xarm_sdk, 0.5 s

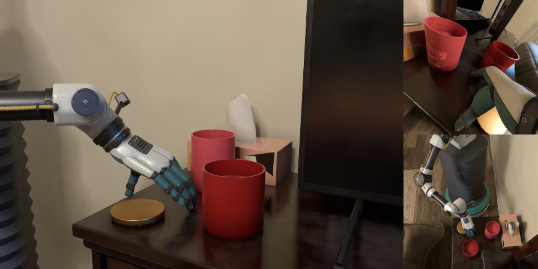R 474 -406 16, 19 19 -96, 84 -53 6, 96, tips 16 -24 118, 22 108 123, 4 111 124, -13 114 120, -30 109 99. Camera 359 -1141 308, 25 94 -22, 97 -26 0
arm.set_servo_cartesian([474.1, -405.6, 16.0, 176.3, -15.2, 58.6])
arm.set_gripper_position(850)
arm.move_thumb(15.9, -24.0, 118.1)
arm.move_index(21.8, 107.7, 123.4)
arm.move_middle(3.9, 111.1, 124.4)
arm.move_ring(-13.5, 113.5, 119.7)
arm.move_little(-30.1, 109.1, 99.2)

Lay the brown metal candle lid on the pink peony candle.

arm.set_servo_cartesian([464.8, -416.1, 57.0, 176.3, -15.3, 53.2])
arm.move_thumb(16.0, -24.0, 118.1)
arm.move_index(22.1, 111.7, 121.2)
arm.move_middle(4.0, 111.3, 124.3)
arm.move_ring(-13.5, 113.7, 119.6)
arm.move_little(-30.1, 109.4, 99.2)
